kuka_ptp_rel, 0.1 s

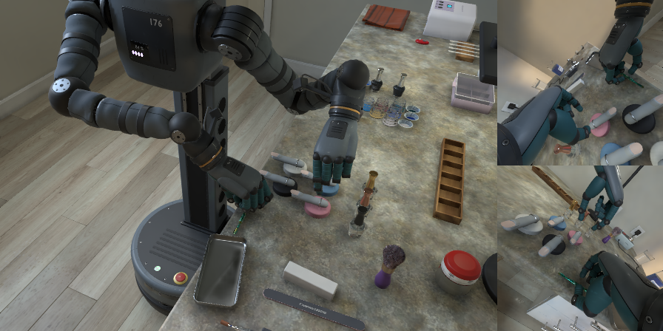R joints 66 -19 -93 79 63 -45 5, 247 306 9, -1 14 -99, -8 99 14, 6, tips 18 32 106, 18 62 108, 6 43 74, -10 40 66, -21 39 60. L joints -35 20 86 132 78 -94 -32, 182 440 78, 11 10 -99, -99 0 -11, 19, tips 15 -22 124, 16 -70 125, 6 -43 75, -10 -40 66, -21 -39 60. Torso joints 617. Camera 806 523 639, -70 -28 -65, -40 92 4

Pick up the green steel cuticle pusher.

R: PTP_REL {A1 -0.03, A2 -0.03, A3 -0.03, A4 -0.10, A5 0.03, A6 0.05, A7 -0.07}
R: GRIP(5.9)
L: GRIP(1.6)
